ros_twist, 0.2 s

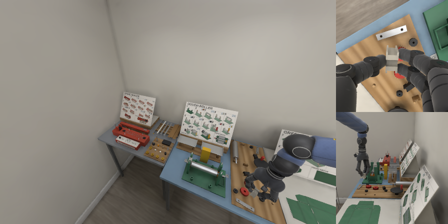R 573 -290 136, 0 1 -100, 51 86 1, 15, tips 0 -20 176, 15 18 178, -15 18 178. Base. Camera 137 29 829, 75 35 -56, 42 -91 -1

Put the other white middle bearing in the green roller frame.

twist: {linear: {x: 0.052, y: 0.196, z: 0.087}, angular: {x: 0.03, y: 0.01, z: 0.59}}
gripper: {position: 0.001}
thumb: {thumb_x: 0.000, thumb_y: 0.000, thumb_z: 0.000}
index: {index_x: 0.000, index_y: 0.000, index_z: 0.000}
middle: {middle_x: 0.000, middle_y: 0.000, middle_z: 0.000}
cmd_vel: {linear: {x: 0.000, y: 0.000}, angular: {z: 0.00}}
